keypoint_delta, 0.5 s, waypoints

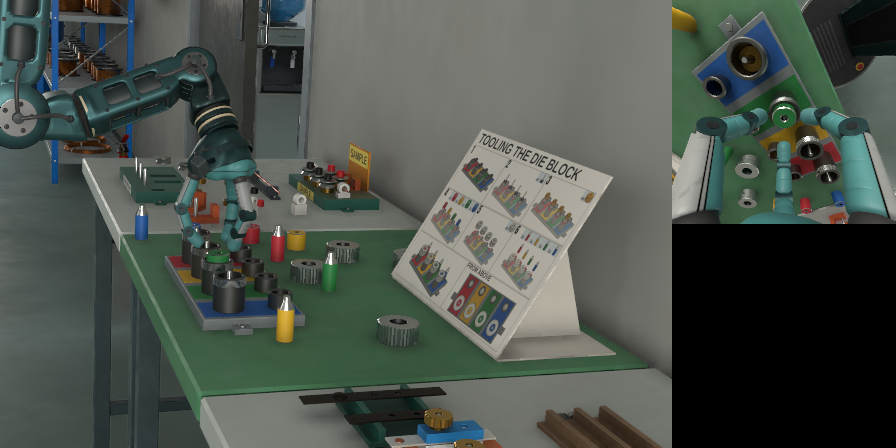R -147 396 1549, 0 100 -1, -72 1 70, 46, tips 0 -31 152, 27 16 152, -27 15 152. Base. Camera 1296, 1 23 97, 100 -6 0

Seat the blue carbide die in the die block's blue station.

R485489698511501531476498465t500500500i500500500m500500500
